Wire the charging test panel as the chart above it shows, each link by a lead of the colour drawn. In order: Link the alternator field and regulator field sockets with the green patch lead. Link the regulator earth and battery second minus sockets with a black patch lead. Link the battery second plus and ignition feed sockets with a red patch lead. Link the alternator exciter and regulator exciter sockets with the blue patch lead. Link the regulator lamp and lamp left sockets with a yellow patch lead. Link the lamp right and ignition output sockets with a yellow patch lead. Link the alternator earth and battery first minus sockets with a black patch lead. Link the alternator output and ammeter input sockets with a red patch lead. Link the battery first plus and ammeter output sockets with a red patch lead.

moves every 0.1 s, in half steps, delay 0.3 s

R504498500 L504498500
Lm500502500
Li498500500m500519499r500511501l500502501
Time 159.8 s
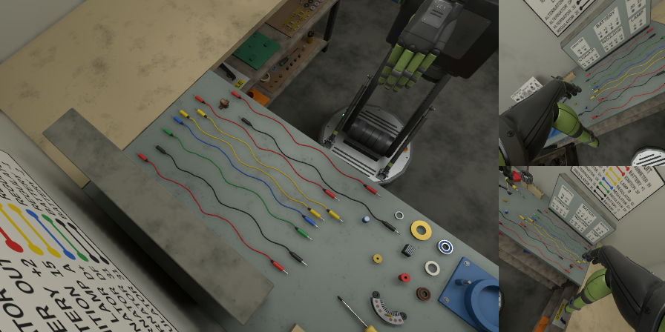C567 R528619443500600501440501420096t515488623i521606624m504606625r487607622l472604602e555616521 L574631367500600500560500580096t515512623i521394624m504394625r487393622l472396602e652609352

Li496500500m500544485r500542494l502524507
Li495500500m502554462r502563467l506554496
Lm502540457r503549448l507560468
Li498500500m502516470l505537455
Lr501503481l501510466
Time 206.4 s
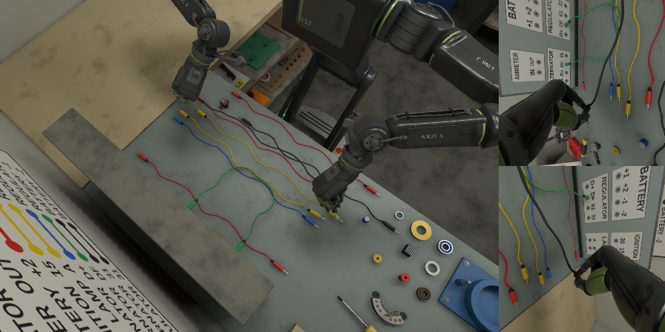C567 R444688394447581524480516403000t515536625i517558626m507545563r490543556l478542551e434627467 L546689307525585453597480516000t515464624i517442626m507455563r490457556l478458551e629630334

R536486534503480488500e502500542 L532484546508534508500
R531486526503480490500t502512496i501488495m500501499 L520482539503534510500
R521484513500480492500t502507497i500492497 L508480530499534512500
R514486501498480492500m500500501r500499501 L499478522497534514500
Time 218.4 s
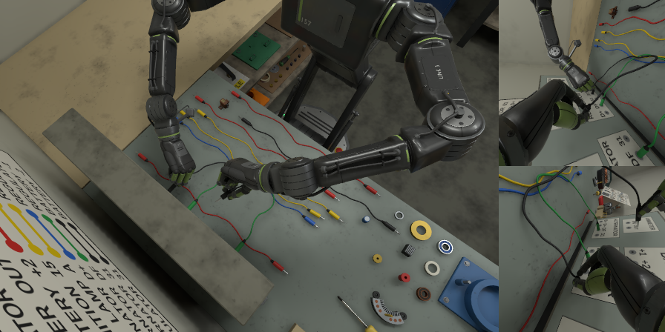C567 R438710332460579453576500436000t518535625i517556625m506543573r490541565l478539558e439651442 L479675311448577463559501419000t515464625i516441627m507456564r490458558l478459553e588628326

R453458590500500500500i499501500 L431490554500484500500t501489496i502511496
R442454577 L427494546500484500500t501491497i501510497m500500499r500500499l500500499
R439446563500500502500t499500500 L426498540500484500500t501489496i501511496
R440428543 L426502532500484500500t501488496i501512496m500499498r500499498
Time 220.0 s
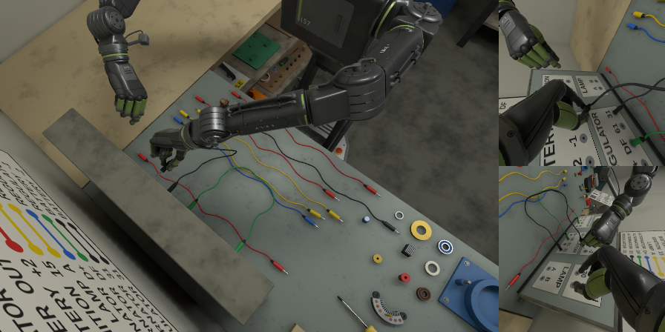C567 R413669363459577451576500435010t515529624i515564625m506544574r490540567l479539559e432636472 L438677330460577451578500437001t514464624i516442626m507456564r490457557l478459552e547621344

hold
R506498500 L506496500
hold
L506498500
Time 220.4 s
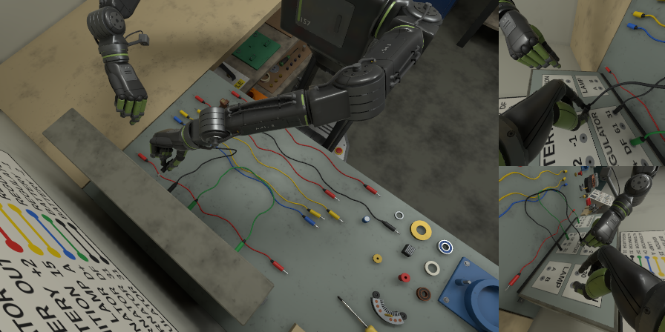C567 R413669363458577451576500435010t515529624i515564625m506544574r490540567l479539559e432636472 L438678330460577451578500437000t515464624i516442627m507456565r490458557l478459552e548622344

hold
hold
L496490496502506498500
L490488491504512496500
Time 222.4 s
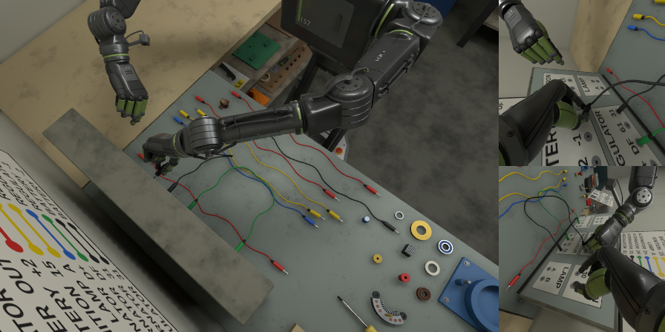C567 R413669363458577451576500435010t515529624i515564625m506544574r490540567l479539559e432636472 L435676327459580456574500433001t516464625i516442626m507455565r490458558l479459553e544630344

Lt500484495i503515495l500500499
L501498490t499483494i503517494
Lt499481493i503519493r500500499
L500498492i503520492
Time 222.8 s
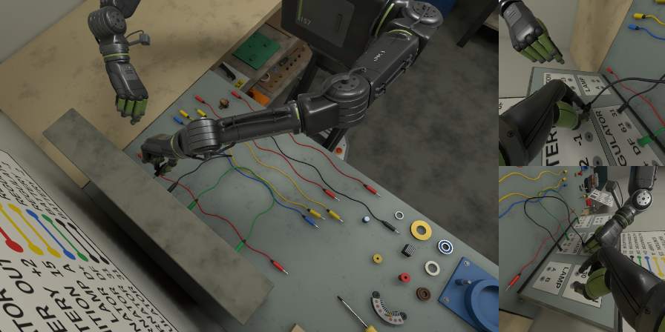C567 R413669363458577451576500435010t515529624i515564625m506544574r490540567l479539559e432636472 L434676327459580456574500432000t517464624i516442626m507455563r490457557l478459552e543631345

hold
hold
hold
hold
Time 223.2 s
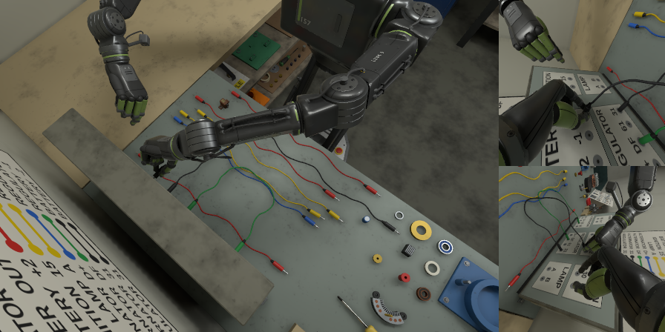C567 R413670363459577451576500435010t515529624i515564625m506544574r490540567l479539559e432636472 L434676326459580456574500433000t516463624i517442626m507455563r490457556l478459551e542631346

L504498498500502500500t500491497i500510497
L506496500500506500500t499500500i499500500
L510498505t500502500i500498500
L513500511t500504500i501496500
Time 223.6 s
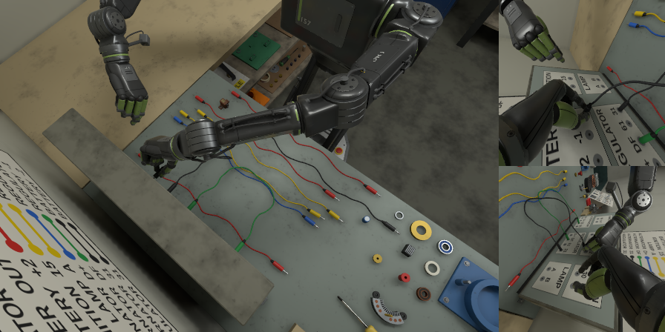C567 R413670363458577451576500435010t515529624i515564625m506544574r490540567l479539559e432636472 L434676325459580456574500432000t516463624i518442627m507455563r490457556l478459551e542631346

L525502523
L532502530500500500500t500499500i499505499m499501512r500503510l501502509
L523500521t500492498i499511497m499501511l501502508
L508498506t501483495i502519493m500500506r500501505l501501504
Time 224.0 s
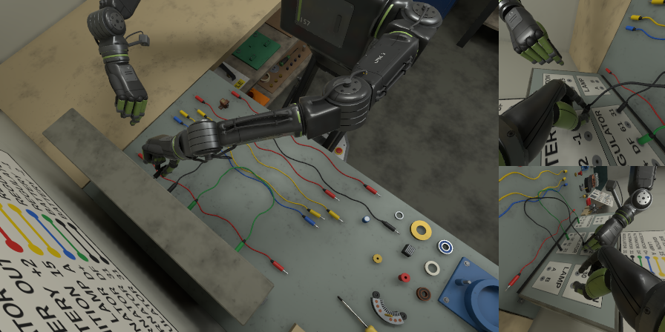C567 R413670363459577451576500435010t515529624i515564625m506544574r490540567l479539559e432636472 L435677327459580457572500431005t516467624i518439627m507455563r490457556l478459551e544631344

L502500498t500496499i500505498m500500502r500500502l500500502
L498500494t500492497i501510496m500500498r500499498l500500499
L497496488t499494498i500508497m500500497r500500497l500500497
L493494482t500492498i502509497l501500497
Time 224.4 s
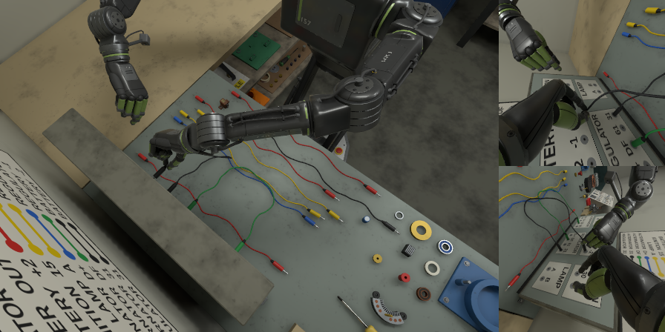C567 R413669363458577451576500435010t515529624i515564625m506544574r490540567l479539559e432636472 L438677330458580457572500431000t516462624i517446625m506456573r490460564l479461558e548628342

L489496473t500490497i502512496m500500497r500500497l501499498
L488498469t500488496i502513495m500500497r500500497l501499498
L490498469t500487495i502514494m500500497l500499498
L493498476t499494498i501508497m500500497r500499497l500500498
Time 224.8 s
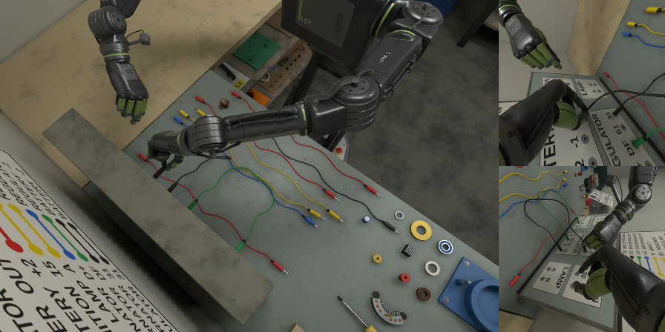C567 R413669363458577451576500435010t515529624i515564625m506544574r490540567l479539559e432636472 L437677329459581458572500430000t516462623i517446625m506456570r490460562l479461556e546630342

L493498476m500500497l500500498
L493498476t499491497i501510496m500500497r500499498l500499498
Lt499496499i500505499m500499498r500499499l500499499
Lm500500501r500499501l500500501
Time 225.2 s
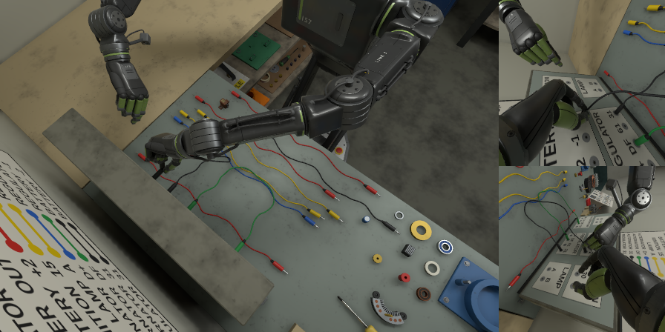C567 R413669364458577451576500435010t515529624i515564625m506544574r490540567l479539559e432636471 L436677328459581459571500430000t517462623i517446625m506456566r490459558l479460553e544633344

Lm500500503r500500502l501501502
Li500505498r500500502l501501502
L495498476m500500502r500500502
L501496488t498498499i499501499m500501503r500500502l500500502e504488498
R502502498t500494500i500506500 L508492504t498503500i499494500m500500502r500500503e514474493
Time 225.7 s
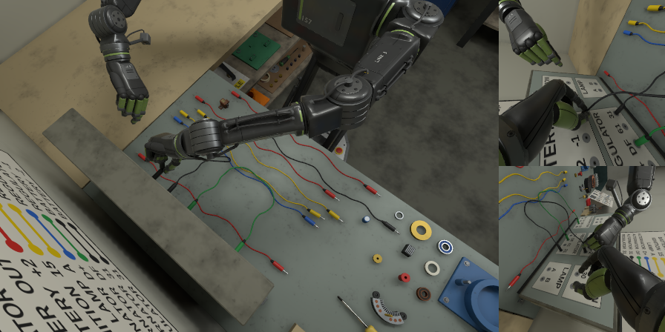C567 R413669364458577451576500435010t515529624i515564625m506544574r490540567l479539559e432636471 L436677328459581459571500430000t517463624i517447625m506456565r490458558l478459553e543633344

R511514511500502500500t500492500i500508500 L515480517498496502500t498507501i498490501m500500502r499499504e524464491
R523528527500506500500 L525466527498492500500t498508501i498489501m500500502l500500502e526448495
R530532538500512500500 L538466536496480498500t499505501m500500502r500500502
R532532538500520498500 L546474536492470496500t500502500i500498500m500500502l500500502e517406529
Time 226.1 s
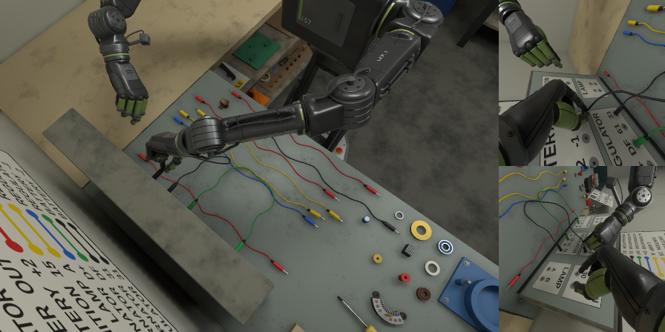C567 R413670363458577451576500435011t515528624i515565625m506544574r490540567l479539559e432636471 L437677329459581458572500430000t516464623i517446624m506456569r490458561l479460555e545630343

R528530532504524496500 L549490527488466493500m500500502r500501501l500500502e504414542
R521528523506522496500 L547506514488464491500m500500502r500501501e493432550
R515526515508522496500 L544514504487464489500m500500502e488450547
R513526513510522495500 L544520500485466487500r500501501l501501501e486470539
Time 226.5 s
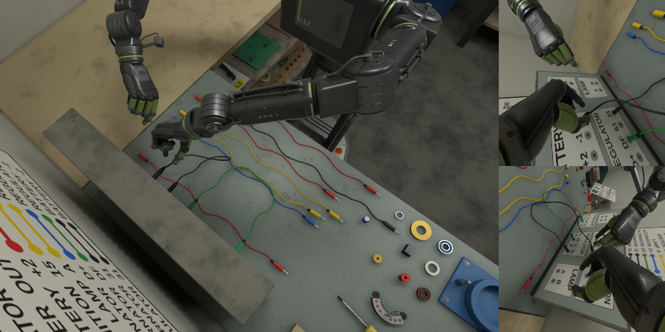C567 R418677370455577456570500428021t515521624i515572625m506544574r490540567l479539559e432637481 L443671335466580450581497441010t515471625i515436625m507456571r490458564l478460557e551613345

R512520509510522493500 L546520498483468489500e487484527
R511520511512522493500 L548524497482468491500e487500513
R511518511512522495500 L548524495482466493500e486514501
R510518509512522495500 L551530491480466495500e484524493
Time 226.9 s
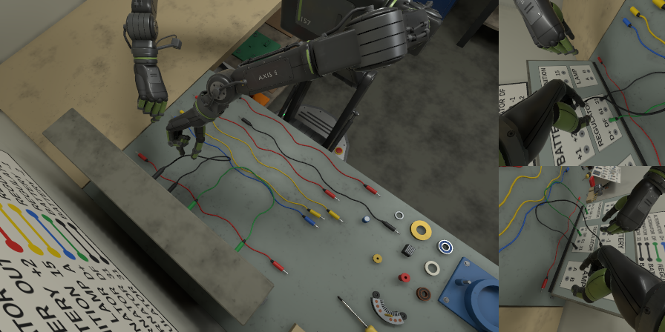C567 R421684375451581468557502418021t515521624i515572625m506544574r490540567l479539559e433634483 L453674337487576436592485464009t515470624i515436625m507456574r490459565l478460559e549600356

R506520504514524493500 L551532487482466499500e487532483
R504520500514524495500 L551534483486466501500e491540476
R502520498514524497500 L553536477490466505500e498546468
R500518498512526499500 L556534471491464510500e504552462
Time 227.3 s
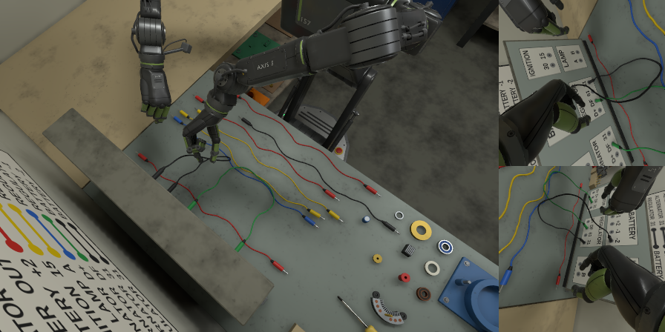C567 R423689377451586485542508410021t515521624i515572625m506544574r490540567l479539559e433633480 L465680335509566426597476491009t515470624i515436625m507456574r490460566l479461559e547602356

R498518496510524501500 L554532469495464514500e512560455
R494518494510524503500 L554532467499466516500e523562451
R492516492506524504500 L552528463503468516500e531560452
R493516490504524506500 L548526458505468518500e536558454
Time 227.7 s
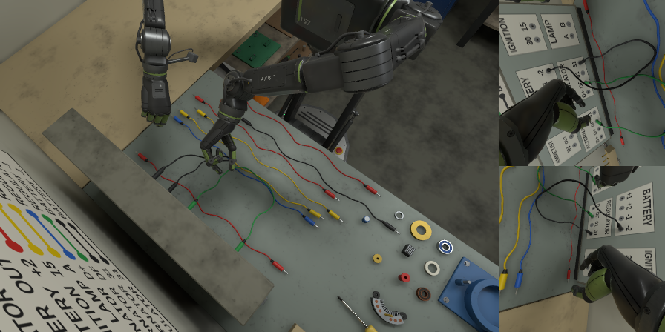C567 R422694378453588503525516404021t515521624i515572625m506544574r490540567l479539559e433632473 L476688330527561425596480519009t515470624i515436625m507456574r490460566l479461559e547611349

R489516487501524510500 L547524452505466518500e536548462
R487518485499526512500 L547524448507466516500e534534472
R483518481495526514500e506506456 L547522440507466514500e533522478
R481520479493528516500e508508452 L545520434507466512500
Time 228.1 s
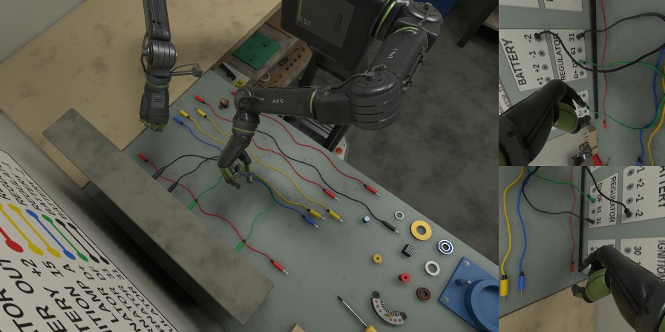C567 R420698377452586516506522403021t515521624i515572625m506544574r490540567l479539559e433632465 L488695322537566435590492543009t515470624i515436625m507456574r490460566l479461559e555624338

R479518477491530518500 L544518428505468510500
R477522475489530517500 L542518424504470506500
R475524473487532515500 L538516420502476504500
R473524473487532515500 L534518420500484502500
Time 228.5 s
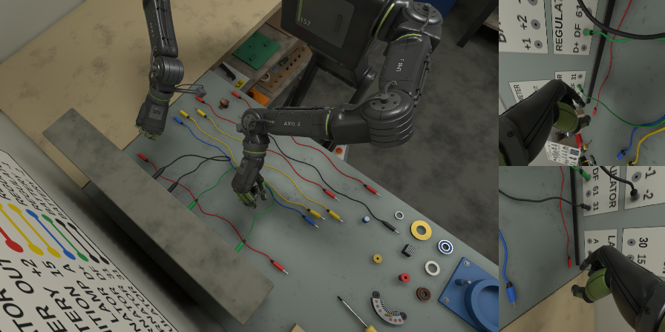C567 R415703373448582525484519403021t515521624i515572625m506544574r490540567l479539559e435633456 L498701310544574449576499564009t515470624i515436625m507456574r490460566l479461559e562629333

R471526470489532515500 L528522417e512518493
R471530470489534511500 L524526417
R475534475494530508500 L514534425
R481536479496524504500 L505544438
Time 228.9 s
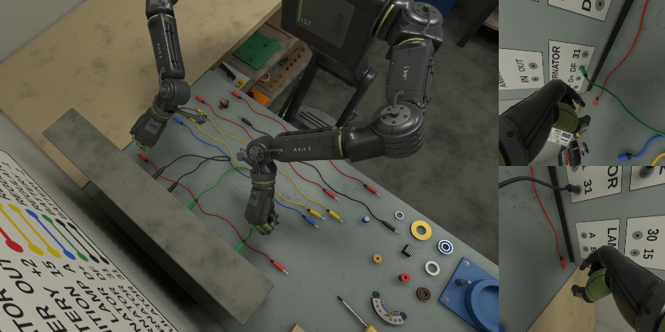C567 R409708367445578531459508409021t515521624i515572625m506544574r490540567l479539559e437639445 L507705292550577460563500577009t515470624i515436625m507456574r490460566l479461559e568634330

R489532485498514502500 L496544462
R492526494 L491540482
R494516498 L488528495
R494512500i500505500 L492518500
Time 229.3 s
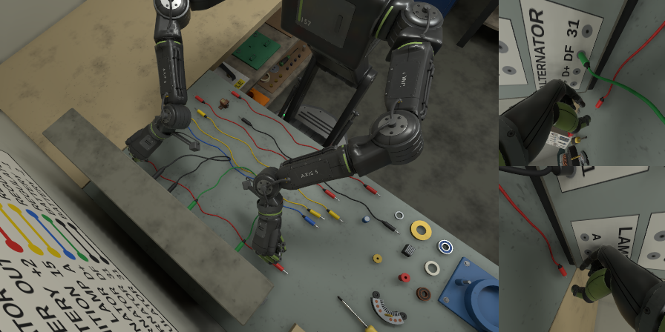C567 R404716361449576539439500420021t515521624i515572625m506544574r490540567l479539559e444647433 L511713275550577460563499578009t515470624i515436625m507456574r490460566l479461559e569641329

L494510500500500500500
Ri499506500
Ri499508500
hold
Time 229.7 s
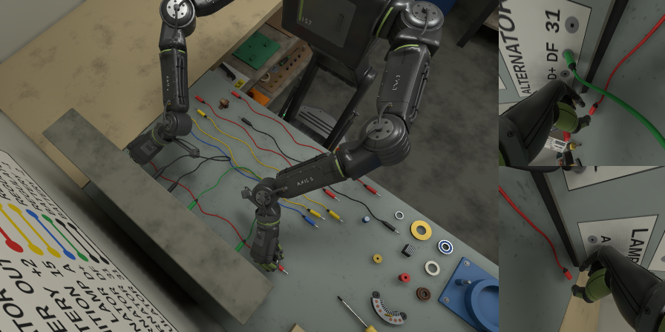C567 R403720360449576539438499421019t515521624i516568625m506543574r490540567l479539559e446651430 L509720272550576459563500578009t515470624i515436625m507456574r490460566l479461559e565647330

Ri499509501
Ri499510501
Ri500510501 L498498500
Ri500509500 L496498500
Ri500509500
R496498498i500510500
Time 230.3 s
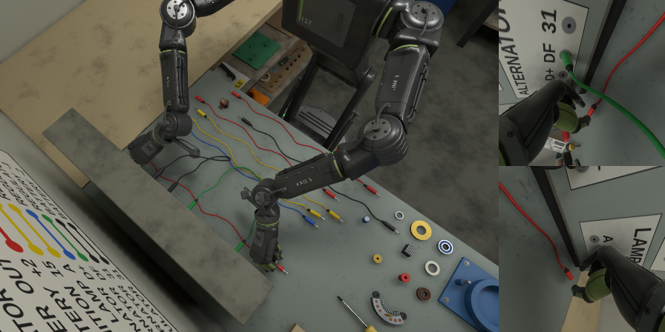C567 R403721360449576539438499421020t515521624i515570626m506543574r490540567l479539559e446651431 L509721272550576460563500578009t515470624i515436625m507456574r490460566l479461559e565647330

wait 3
Ri500510499
hold
Ri500511500
Ri500512500
Ri500512500
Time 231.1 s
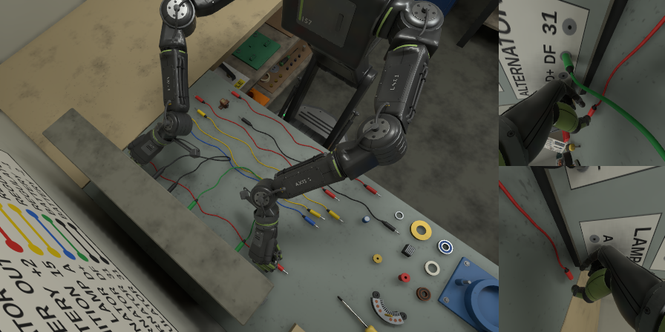C567 R403721360448576539438498421021t515521624i515571625m506543574r490540567l479539559e445651431 L508721272550576460563500578009t515470624i515436625m507456574r490460566l479461559e564647331

R494500496 L500502498
R494512498504502496500i500512500 L504510492
R494528500 L507520488500498500500
R492534498506502496500 L507526490
R492530498e515514481 L500524498
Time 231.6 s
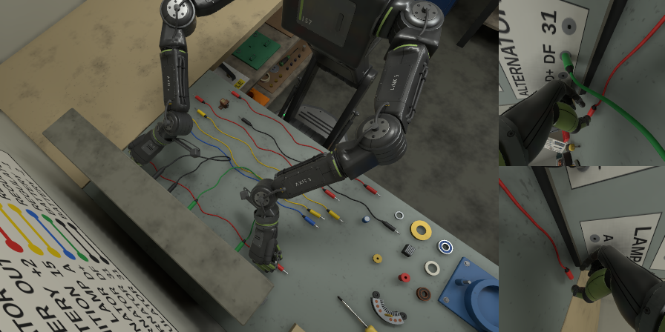C567 R403721360448577538439498421021t515521624i515571625m506543574r490540567l479539559e445651431 L508721272550577459563500578009t515470624i515436625m507456574r490460566l479461559e564648331

R494520498 L498518500
R494512496 L498512500
R494508496i501510500
hold
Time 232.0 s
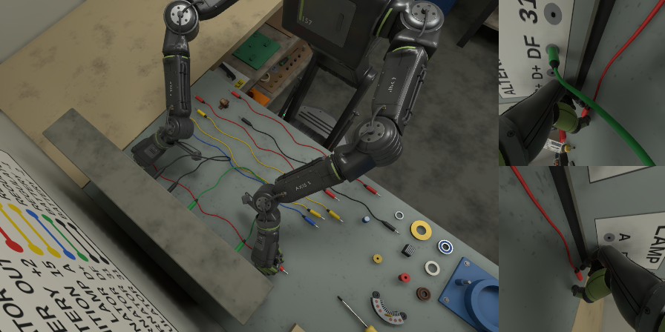C567 R403728361449577539439500421022t515521624i515573625m506543574r490540567l479539559e447654429 L509726270550576460562500578009t514471624i515437625m507456574r490460566l479461559e563651331

L500512500i500499500
Li500499501
Ri501509500 Lt502500501i500498501
Rt503500500
R492508496t502504501i500500501 Lt502495500i501504500
Ri500496500 Lt502494500
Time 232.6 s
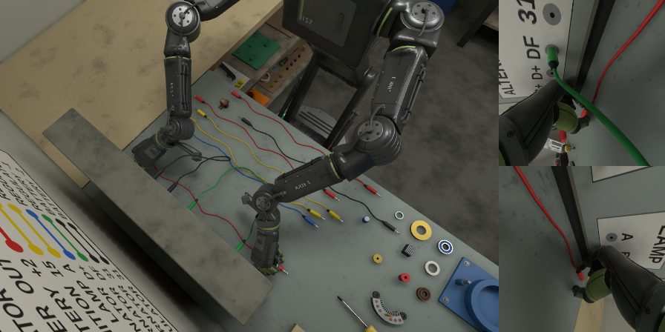C567 R403728361449577539438500421022t514521624i515573625m506543574r490540567l479539559e447655429 L509726270550576459562501578009t514471624i515437625m507456574r490460566l479461559e563652332

Rt501505500i500495500 Lt502493500i501506500
Rt502507500i501493500 Lt501494500i501506500
Rt502507500i501494500 Lt501493500i501506500
Rt502506500i501493500 Lt501496499i501504499
R500510506t502506500i501493500 Lt502491497i502507497m500500499r500500498l500500499
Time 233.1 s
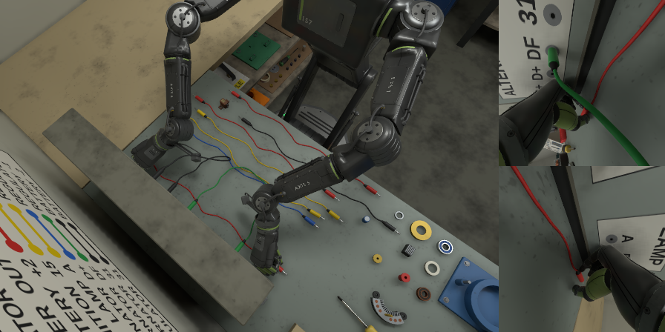C567 R403728360449576540439500421017t513523625i515568626m506543574r490540567l479539559e448655428 L509726270550576459562501578004t514466625i515439626m507456574r490460566l479461559e563652332

Rt501507499i501492499 Lt502488495i502511495m500500497r500500497l501500497
Rt501506499i501490499 Li502511496r500500497
Rt501506500i502489499 Li502512497m500500497r500500497l501499497
Ri502489498 Lm500500497r500500497
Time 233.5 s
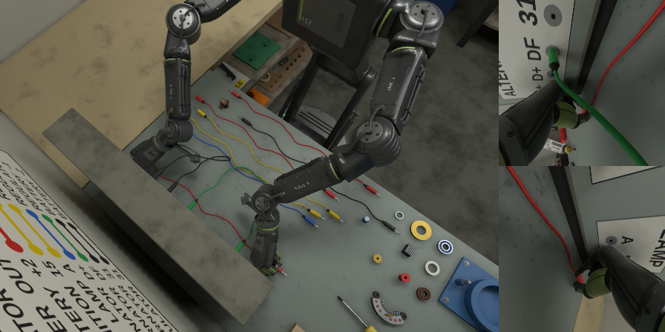C567 R402728359449576540438500421008t514530625i515564627m506543573r490540567l479539559e448655428 L509726270550576459562501578001t514464625i516441626m507456574r490460566l479461559e563652332

Rt501500500i501491498 Lm500500497r500500497l500500498
Rt501503498i502487496r500500499 Li502512496m500500497r500500497l500500498
Rt501508497i503484495m500501498r500500497l500500498
Rt501510497i503483495m500500497 Lm500500497r500499497l500499498
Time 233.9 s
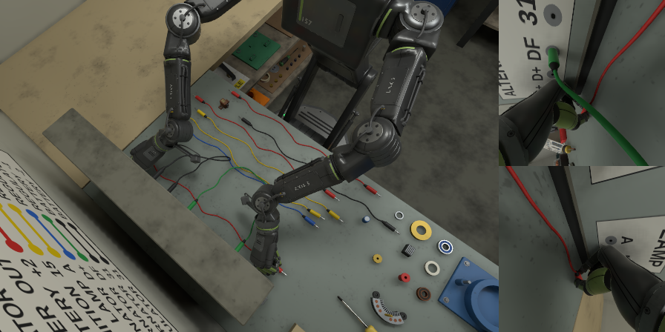C567 R402728359449576540438499421001t515536625i515561628m506543573r490540567l479539559e448655428 L509726270550576459562502578000t514463624i516441626m507456570r490460562l479460555e563652332

Rt501510497m500500497r500500497l501500497
Rm500500497r500500497 Lm500500497l500499498
Rm500500497r500500497l500500498
Rm500500497r500500497l500500498 Lm500499498r500499499l500499499
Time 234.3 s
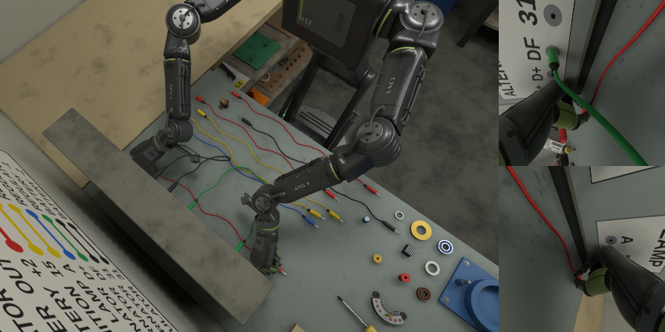C567 R402728359449576540438500421000t515536624i515559627m506543571r491540564l479539558e448655428 L509726270550576459562502578000t514463624i516441626m507456566r490460559l479460553e563652332

R502508508t501512496i503483494m500500497r500500497l500500498 L506510506t501488496i502514495e494496502
R502498508t501513495i503482493m500500497r500500497l500501498 L506500506t502486496i503515495r500499499e498490500
R504484508i503481493m500500497l500501498 L504486506i503516494r499498499
R508460506i503483494m500501498r499501498l500501498 L504462508
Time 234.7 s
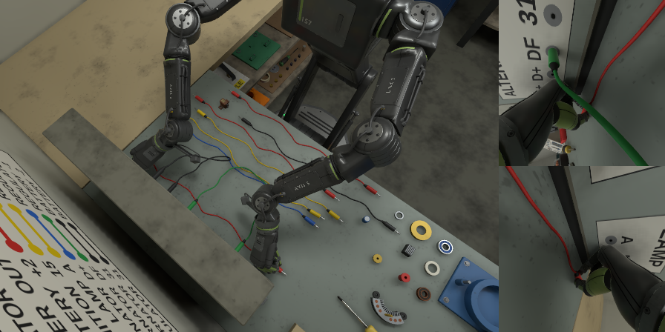C567 R402728359449576540438500421000t515536624i515559627m506543568r491540561l479540555e448655428 L509726270550576459562502578000t514463624i516441626m507455563r490459557l478459551e563652332

R512444505t501510497i502489496m500501498 L505444512t502488496i502514495
R512460505t501507499i501492498m500501499r499502499l500501499 L503458512t501491497i501509497
Rt501508498m500500501r500502500l500501500 Lt501493498i500507498m500501501r500501501l501500501
R500498502l500500501 Lr500501502l501501501
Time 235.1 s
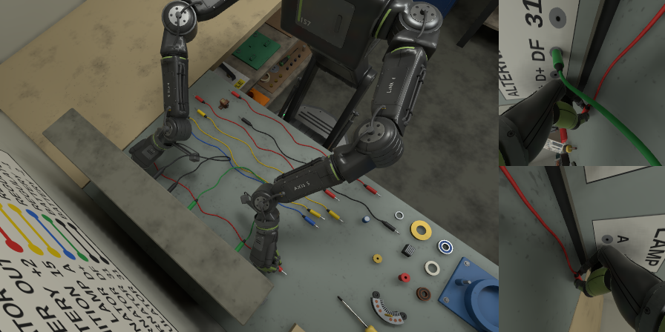C567 R402725360450576541438501422000t515535624i516557626m506544564r490540558l479541552e446652429 L509723270551576460562500578000t514464625i516442626m507455563r490457556l478458551e564648331

Rr500501501 Lm500501502
Ll500501501
hold
R502496504 L504496504
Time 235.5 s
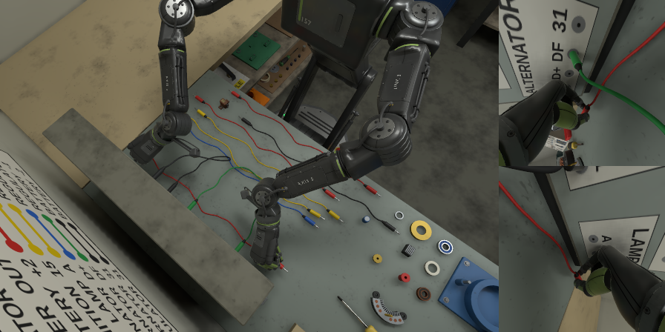C567 R404720360450576541438502422001t515535624i516558627m506544564r490542557l478542552e445650430 L509718272550577460562500578001t514464625i516441626m507456564r490458557l478458552e566645330

L506496504
hold
hold
hold
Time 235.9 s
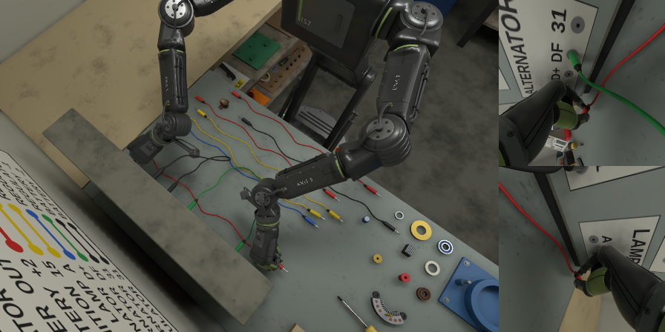C567 R404720360450576541438502422001t515535624i516558627m506544565r490542558l478541553e445649431 L509718272550577460562500578001t514464625i516441626m507456565r490458558l478459553e566645330

R511470513500498500500 L507470514500502500500
R525438525500494500500 L517444529500506500500
R536418536500486500500t502509497i502490497m500500501e471440551 L528426542502514500500t501492498i501509497e555438487
R546414546502480498500t502510497i502489497 L539422552504522498500t502490497i502510496
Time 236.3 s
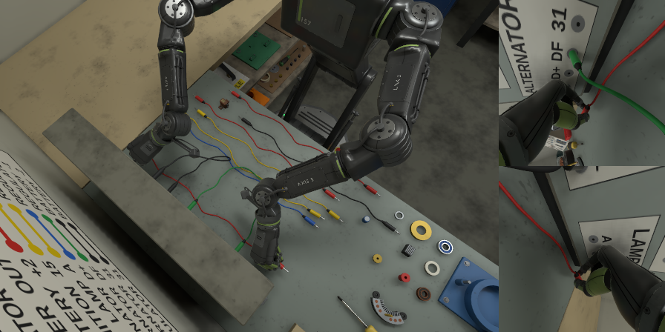C567 R404719361450576541438502422001t515535624i516558627m506544565r490542558l478541553e445649431 L510718272551576460562500578001t514464625i516441626m507456565r490458558l478459553e566645330

R553418557506476494500t502512496i502487496m500500499r500500499l500500499 L549426561506526494500t502489497i502511496m500499499r500500499l501499499
R559430561509474490500t501513496i502486496 L557436565508528492500t502487496i502512496r500499499
R564446569511474491500t501514495i502485495m500501498r500501498e484458573 L565450567512526493500t501486496i502513496m500499498l500499499
R568458574511474489500t502515495i503483494e488464573 L570462570514526493500t501485495i502515495r500499499e592466507
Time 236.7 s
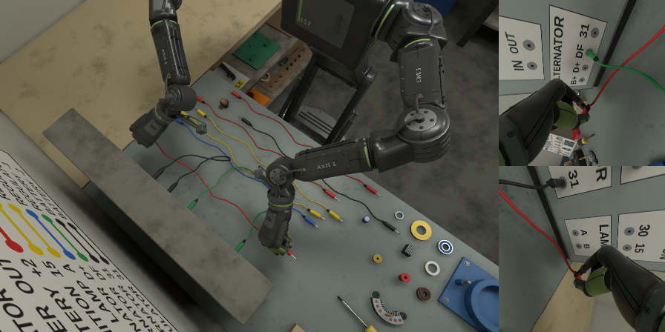C567 R412702369446577535448503415001t516535624i516558627m506544565r490542558l478541553e439638442 L516702282545577455572498569000t515464625i516442625m507456565r490458558l478459553e578632327

R570468578511476487500t501515495l501501499e490476576 L574470574515526491500
R572474582511476487500t501514495m500500499e494484574 L576474576516526491500
R572478582513474485500e498488574 L576478578518526491500e601522513
R572480580511472483500e500496578 L574480580518528491500
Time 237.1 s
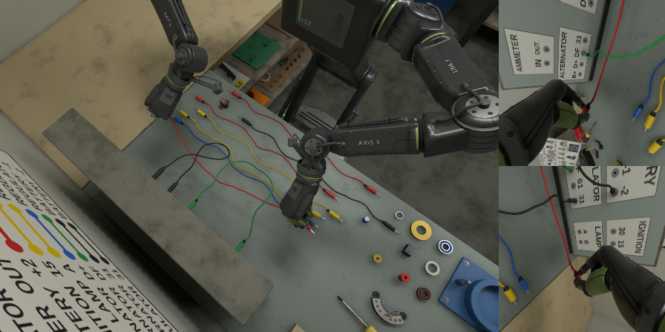C567 R426691383446579529467512406000t516536624i516557627m506545563r490543556l478541551e435628459 L529692297539579453585489552000t515463625i516442626m507455563r490457557l478458551e599623327

R570482576509472482500e504500576 L568482578518530493500
R564484569507470484500e506504576 L556480573518532495500
R551480553503468486500e508506573 L537476566516534499500
R538476534499466488500 L511472555512534503500
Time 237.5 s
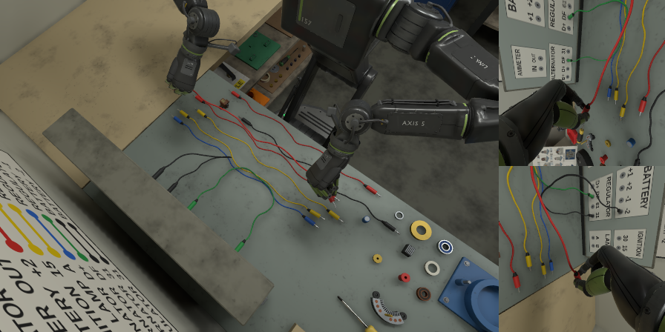C567 R442687400449582524488521403000t516536624i516557627m506545563r490543556l478542551e434626477 L545688315534583455593479531000t515463625i516442626m507455563r490457556l478458551e621625331

R518474509497466490500 L478470537508534506500
R497472484492468494500 L451466521505534510500
R480468463488470499500 L428464506501534512500
R469468450484470503500 L410466497497532514500
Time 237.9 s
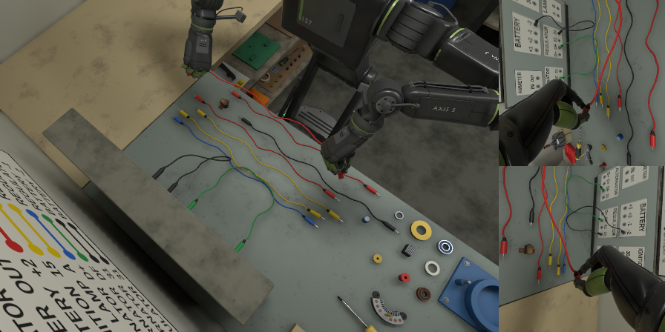C567 R452683410452587512515522403000t516536624i516557627m506545563r490543556l478542551e436627492 L549683328521587456598479505000t515463625i516442626m507455563r490457556l478458551e636629337

R465472444484472503500 L404468493495528516500
R463474444486476505500 L402470491495526516500e437470483
R465474442486478507500 L402474491493524514500e431474482
R467478442486478507500 L402476493491522514500e427482484
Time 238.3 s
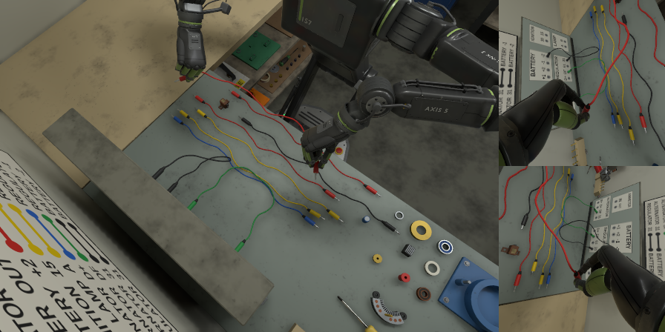C567 R447676400451587493537513408001t516536624i516557627m506545563r490543556l478542551e436629496 L531675328501588452597488480000t515463625i516442626m507455563r490457556l478458551e629625335

R465482442488478505500 L400480495493522514500e425488486
R467486444490480505500 L400484495493522512500
R469488444490480507500e494496464 L398488499493522510500
R473492447490480505500e494500460 L398494503493522510500
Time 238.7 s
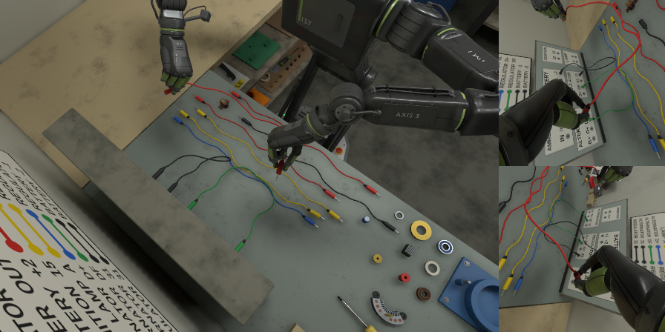C567 R439672386451583476552506414001t516536624i516557627m506545563r490543556l478542551e435629492 L509670326484584449593495464000t515463625i516442626m507455563r490457556l478458551e614619331

R475496447492480506500t500513496i502486495e494504458 L398498507494522508500
R475502447494480506500t500514495i502484494 L400504507496522506500
R473508447496478504500t501513496i502485495 L400512503498522506500
R469516444496480502500t501514495i502484494 L402520493498522504500
